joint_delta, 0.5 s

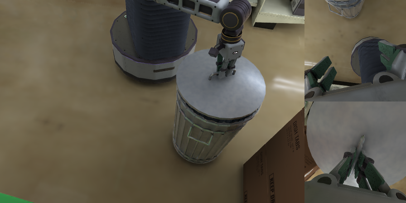R joints 77 -10 -65 36 -121 85 -52, 730 92 624, 13 8 -99, -99 -5 -13, 9. L joints 89 53 -77 133 -82 99 -99, 376 134 747, 0 0 -100, 0 -100 0, 112. Torso joints 34. Camera 1224 -308 1272, -54 14 -83, 23 97 1

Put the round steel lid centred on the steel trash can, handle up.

R491493494482499482493491
